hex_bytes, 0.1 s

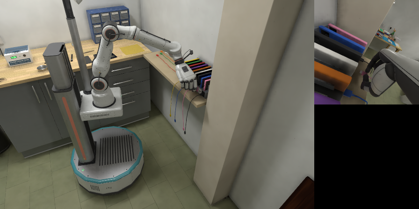R 222 796 1181, 16 99 4, 39 -3 -92, 0, tips 25 51 155, 26 82 158, 9 64 90, -15 61 80, -32 59 72. Base. Camera 1728, -1 61 79, 100 1 0

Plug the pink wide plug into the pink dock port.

8217EF8118057FF7E4FFF800800800800800800800800800800800800800800800800800800
